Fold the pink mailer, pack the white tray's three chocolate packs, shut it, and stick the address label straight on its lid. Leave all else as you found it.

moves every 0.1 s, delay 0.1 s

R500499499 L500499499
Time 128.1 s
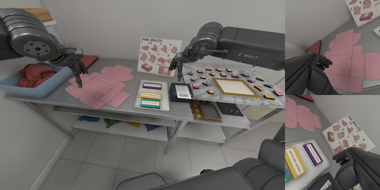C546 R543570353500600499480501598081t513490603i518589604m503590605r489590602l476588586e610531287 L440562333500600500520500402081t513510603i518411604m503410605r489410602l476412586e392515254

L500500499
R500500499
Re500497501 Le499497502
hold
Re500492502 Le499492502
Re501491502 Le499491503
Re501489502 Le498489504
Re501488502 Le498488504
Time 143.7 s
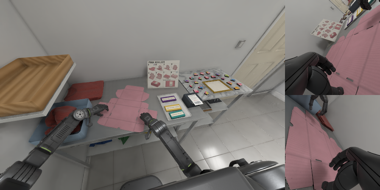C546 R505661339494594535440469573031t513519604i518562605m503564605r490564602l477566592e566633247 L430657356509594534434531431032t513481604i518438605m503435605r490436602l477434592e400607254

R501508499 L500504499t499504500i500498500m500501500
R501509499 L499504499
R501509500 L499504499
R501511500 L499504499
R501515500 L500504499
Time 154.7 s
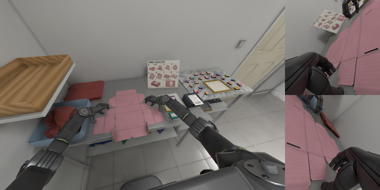C546 R516666384481594529416469544037t513515605i518564605m503564605r490564602l477566592e571610297 L426666366506594534440531427037t513485605i518436605m503436605r490436602l477434592e412610264

hold
L501500499
hold
hold
R499503499 L501504499
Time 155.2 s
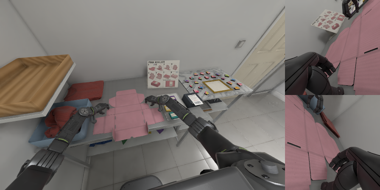C546 R516666385481594530416469544037t513515605i518564605m503564605r490564602l477566592e571610297 L426666366506594534440531426037t513485605i518436605m503436605r490436602l477434592e412610265

R498508498 L502508499
R497512499 L503512500
R496513499 L504512501500501500500
R492509498 L509508501
R488506496 L513506501
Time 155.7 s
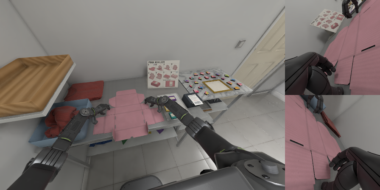C545 R515669385481593530416469544036t511515605i518564605m503564605r490564602l477566592e567610299 L427669368506594535439531427036t511485604i518436605m503436605r490436602l477434592e415611268

R486505497 L515505503
R488504498 L512504503
R492501499t506499500 L508501502t505501500
R495499497t507500500 L505499500t507501500
R500498489500501501500t508500501 L505498492t508500500
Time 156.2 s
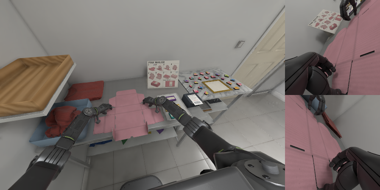C546 R511669385482594530415470544037t508514604i518564605m503564605r490564602l477566592e565611299 L431669368506594534439530427037t508486604i518436605m503436605r490436602l477434592e417611268

R504498479500502501500t509501501 L507498484501501499500t509499501
R508498470 L509498476501502499500t509498501
R508499465500502501500t509502500 L511498472501503499500t509497501
R508499465500502501500t508503500 L510499473500503499500
R506498468500502501500 L510499475t507494500
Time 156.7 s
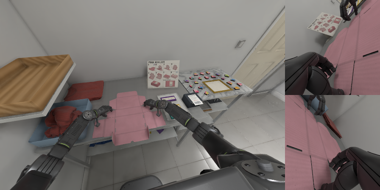C546 R514669376482594530416469546039t512512605i518564605m503564605r490564602l477566592e575613293 L433669361506594535437531428040t512489605i518436605m503436605r490436602l477434592e412613261

R502491476t507505500 L509492483
R498483485t506506499 L509483490500501499500t506492499e487496491
R492476492t506508499 L510476496
R489473495t506510499 L512473499t506490499
R487475496t506512499 L514475500t506488499
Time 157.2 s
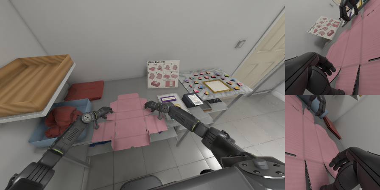C546 R514663369483594531417469547044t512508605i518564605m503564605r490564602l477566592e584613287 L436663356507594534436530429042t512491605i518436605m503436605r490436602l477434592e406613254

R489479497t507514499 L512479501t507487499
R505489500t508515499 L496490498t507486499
R522500503t508516498 L479501496t508486498
R529511505500501501500t506514498 L471512495t506487498
R526519504t500503500 L474518495t501497499
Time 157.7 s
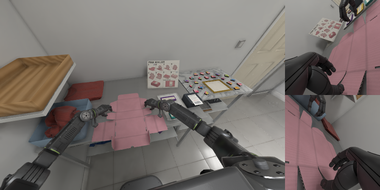C546 R517659369482594530417469547028t519523603i518564605m503564605r490564602l477566592e587611287 L433659356508594534436531429029t519477603i518436605m503436605r490436602l477434592e403611254

R513526500t495494501 L487526496t495506501
R502530498t494492501 L499530498t494508501
R496524498t496493501 L504524499t495507501
R496514499
L502504499
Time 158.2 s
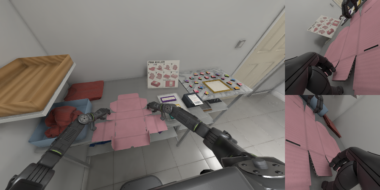C546 R520669370482594531418469547036t513516605i518564605m503564605r490564602l477566592e584613286 L431669355508594534436531429035t513484604i518436605m503436605r490436602l477434592e407614254

hold
Rt500499500
hold
R497501498 L504501501t501502500
R491502497 L511501502
R487499496 L515499503
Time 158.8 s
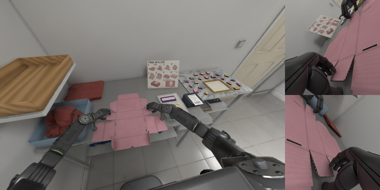C546 R519669370483594531418469547036t511515604i518564605m503564605r490564602l477566592e584614287 L432669356507594534436531429036t511485604i518436605m503436605r490436602l477434592e408614255

R486493497t502499500 L515493502t503501500
R488488497 L513487502t503501501
R488482497t502499500 L512482501
R488481496 L513481500
R486481495t502502500 L515482500t502498500
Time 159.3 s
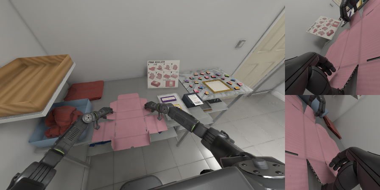C546 R514665368483594531418469547039t512513604i518564605m503564605r490564602l477566592e583614286 L437665356507594534436531429039t512488605i518436605m503436605r490436602l477434592e407614255

R483483496 L518484502t502497500
R480485496 L520486503t502496500
R477488496t503503500 L523488503
R475490495t503503501 L525490503t502496500
R474493495t502503501 L527492503
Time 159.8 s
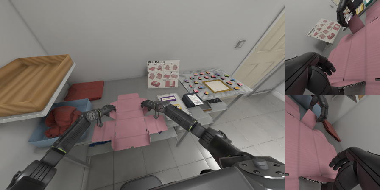C546 R506659367482594530418469547037t514514604i518564605m503564605r490564602l477566592e580615287 L445659358507594534436531429037t513485605i518436605m503436605r490436602l477434592e408614256

R473495494t501503500 L529494503
R472498494 L529498504
R472502494 L528502504
R473506495t500502500 L527506503
R474511495 L526511503t500498499
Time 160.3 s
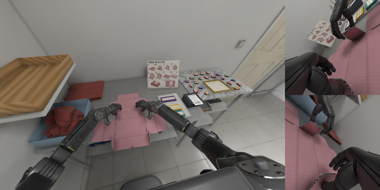C546 R495659365482594530418469547036t514516605i518564605m503564605r490564602l477566592e572618287 L457659359508594534436531429036t513485605i518436605m503436605r490436602l477434592e414616259

R478515495 L522515502
R483518496t500501499 L517518501
R488519497 L512520501
R492521498 L509521500
R494517498 L506517500t501500500
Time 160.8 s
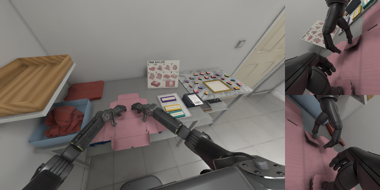C546 R488666364482594531418469547035t513516604i518564605m503564605r490564602l477566592e565620287 L463667360508594534436531429035t513483604i518436605m503436605r490436602l477434592e421618261

R497511498 L503511499
R501501498t502499501 L499502498t502502501
R508487499 L493487497t504504502
R514474494t506496502 L489474490500501500500t505505502
R519463483500501502500t505496501 L486464479500501500500t504505501
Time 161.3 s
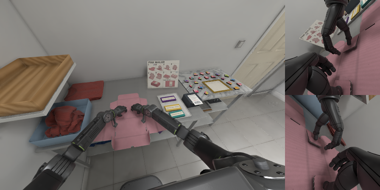C546 R489665363483594530417469547035t513516604i518564605m503564605r490564602l477566592e567620286 L462665359507594534436530429035t513484605i518436605m503436605r490436602l477434592e419617260

R518462467501502504500t503494501i500503500m500502500r500503500l500502500 L489466468499504501500t502506500i500497500m500497500r500497500l500497500
R513467453501504506500 L494475463496507502500t501506500
R505475444502506510500t499495500i500505500m500505500r500505500l500505500 L499488466493512503500t499505500i500495500m500495500r500495500l500495500
R497482439502508513500t498497499i500504500m500505500r500504500l500505500 L504499473491516504500t498503500i500495500m500495500r500495500l500496500
R494489437504509515500t497497499i500504500r500504500 L507507480489519505500t498503500i500495500m500495500r500495500l500495500
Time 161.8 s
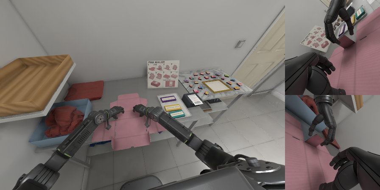C546 R492652347476591533424461551046t514509605i518568606m503568605r490569602l477571592e576625271 L460656348508596528428525435047t514491605i518431605m503431605r490431602l477429592e409615254

R494495435506509516500 L510512484488521506500t499506499i500493500m500493500r500493500
R498503434508508516500t499499500m500501500 L512516488488521507500t499504499i500496500m500496500r500496500l500497499
R501510434509506515500 L513518491488521506500t500508500i500492500m500492500r500492500l500493497
R503515434510505515500 L514520493488520506500t500504500i500496500m500496500r500496500l500496498
R504518434511505514500 L513520495489519506500t500508500i500492500m500492500r500492500l500494498
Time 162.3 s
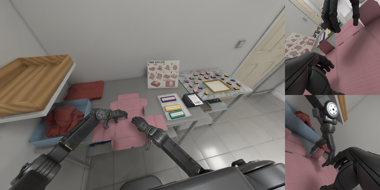C546 R491653321461580545440441553050t513508604i518571605m503571605r490571602l477573592e576630238 L464663342505599510411509456065t513499604i518422605m503422605r490422602l477423591e412612263

R504519438511505514500 L512520496491517505500t500503500i500498500m500498500r500497500l500495498
R503521444510504512500 L509519497493514504500t500507500i500496500m500494500r500494500l499492496
R502524456507503510500 L506518497496511502500t500504500i500496500
R501528470505502506500 L503517498498508501500
R500531484 L501514499
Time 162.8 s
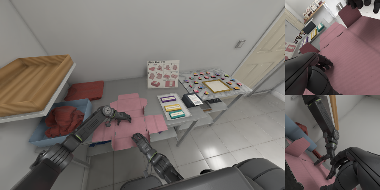C546 R491662302452567557453426548050t513508605i518571605m503571605r490571602l477573592e573626216 L468671341501600500403501474080t513507604i518414605m503416605r489415603l477418589e419611270

R500534493
R500529499500500501500 Lm500498501
R500519501 Lm501498502
Lm501497502
hold
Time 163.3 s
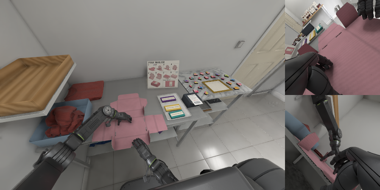C545 R491672300451565558455424547050t513508605i518571605m503571605r490571602l477573592e570627219 L468671342502600501403502476080t513508604i518414605m503416604r489415602l477418589e420611272

Lt499498500
Lm500496502
Lt498498500
Lm501495502
R500500502
